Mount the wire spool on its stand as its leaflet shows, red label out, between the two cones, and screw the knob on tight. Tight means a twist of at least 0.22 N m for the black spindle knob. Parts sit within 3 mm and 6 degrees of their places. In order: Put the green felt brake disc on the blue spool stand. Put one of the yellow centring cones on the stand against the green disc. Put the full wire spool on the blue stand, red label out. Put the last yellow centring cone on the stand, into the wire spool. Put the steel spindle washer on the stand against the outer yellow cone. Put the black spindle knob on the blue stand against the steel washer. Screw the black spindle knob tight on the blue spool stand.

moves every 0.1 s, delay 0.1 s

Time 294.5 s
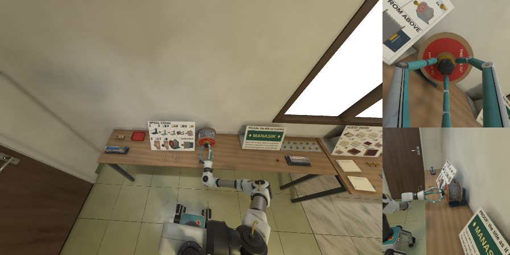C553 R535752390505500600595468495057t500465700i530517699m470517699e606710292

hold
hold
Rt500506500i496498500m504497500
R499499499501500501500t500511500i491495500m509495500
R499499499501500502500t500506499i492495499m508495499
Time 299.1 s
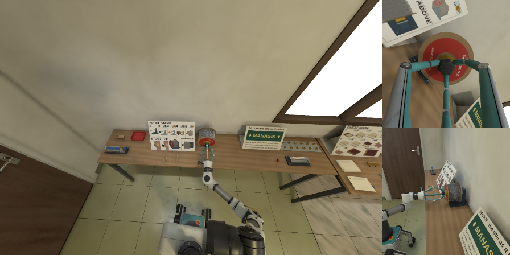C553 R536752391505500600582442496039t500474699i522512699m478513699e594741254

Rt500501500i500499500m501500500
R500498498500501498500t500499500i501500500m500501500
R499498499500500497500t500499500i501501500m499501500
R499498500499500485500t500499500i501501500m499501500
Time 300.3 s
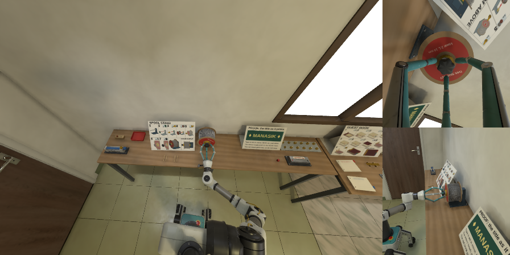C553 R536752391505500600478402501056t500465699i530517699m470517699e599736261

R499499499496500429500
R499499499496501429500e509488515
R499499500496501429500
R499499500496500429500
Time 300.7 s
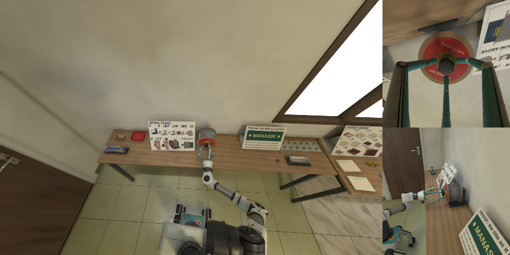C553 R536752391505500600415447504056t500465699i530517699m470517699e601733266

R499499500496500430500e508488515
R499498499496500430500
R499499499496500429500
R499499499496500429500e507487516
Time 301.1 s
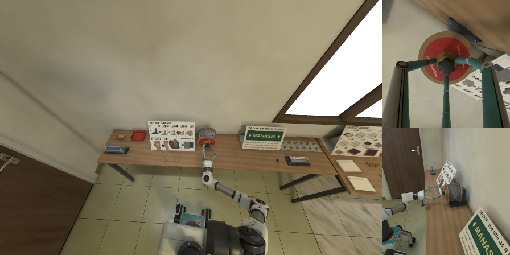C553 R535752391505500600403522505056t500465699i530517699m470517699e603729270

R499499499496500429500
R499499499496500429500
R499499499496500429500e505486516
R499498499496500429500
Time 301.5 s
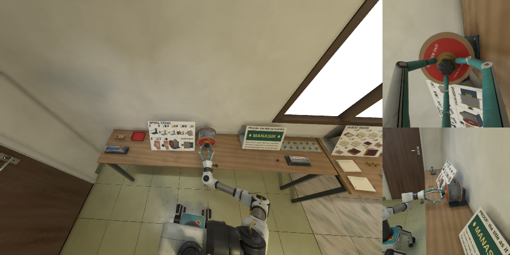C553 R535752391505500600448585502056t500465699i530517699m470517699e605725275

R499499500496500429500
R499499500497500441500e503487514
R499499499498500462500
hold
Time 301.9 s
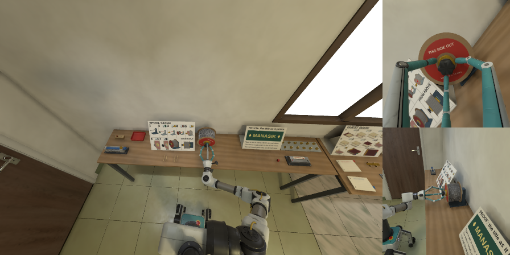C553 R535752391505500600517598499056t500465699i530517699m470517699e606721280

R499499499
hold
hold
Rt500502500i498499500m502499500
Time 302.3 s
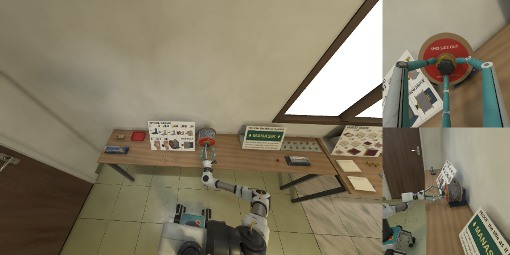C553 R536752391506500600527596498056t500465699i530517699m470517699e606721280

R498499499501500501500t500508500i493496500m507496500
R498499499501500502500t500502500i497499500m503498500
R499499499500500503500t500511498i486492497m514492497
R499498499500500503500t500503500i497499500m503498500
R499498499500500506500t500499501i501501501m499500501
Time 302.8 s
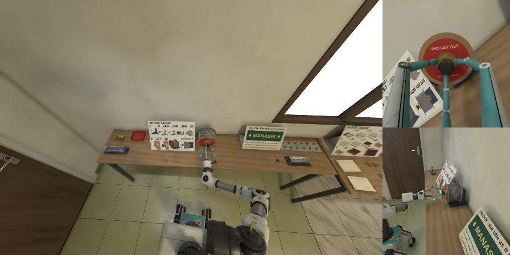C553 R535752391506500600525597499042t500473699i523513699m476514699e606721280

R499498499502500523500t500508498i487493496m513492496
R499499500503500542500t500519494i473485490m526484490
R499499500503500557500t500527491i465480485m535479485e498510487
R499498499504500564500i466482486
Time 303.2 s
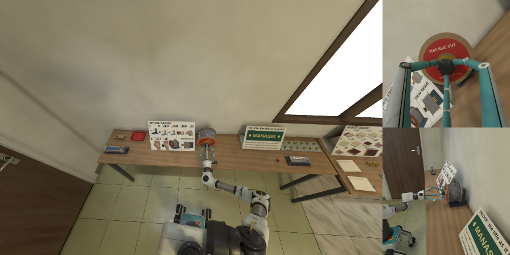C553 R535752391506500600496600500040t500474698i523512699m477515699e605723277

R499499499504500567500t500525492m533478486
R499499499504500568500t500524492i465484486m532476486e497511486
R498498498504500568500
R498498499504500568500
